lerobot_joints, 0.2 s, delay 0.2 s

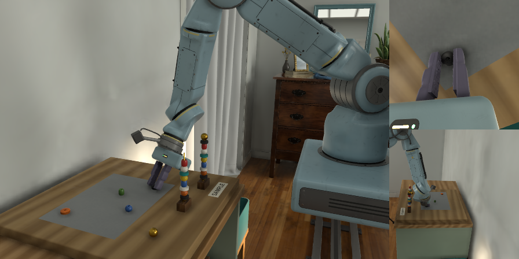R joints -31 52 -19 120 -55 -46 -140, 517 217 800, 23 49 -84, 91 -42 0, 18. Torso joints 528. Base. Camera 135 881 1144, 36 -89 -26, -92 -38 1
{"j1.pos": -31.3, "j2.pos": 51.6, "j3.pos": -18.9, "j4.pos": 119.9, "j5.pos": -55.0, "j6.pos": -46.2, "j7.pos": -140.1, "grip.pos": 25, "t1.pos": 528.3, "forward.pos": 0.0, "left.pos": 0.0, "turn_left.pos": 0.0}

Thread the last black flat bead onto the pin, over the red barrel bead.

{"j1.pos": -31.3, "j2.pos": 49.0, "j3.pos": -19.1, "j4.pos": 120.5, "j5.pos": -58.0, "j6.pos": -45.1, "j7.pos": -137.8, "grip.pos": 20, "t1.pos": 528.4, "forward.pos": 0.0, "left.pos": 0.1, "turn_left.pos": 0.0}
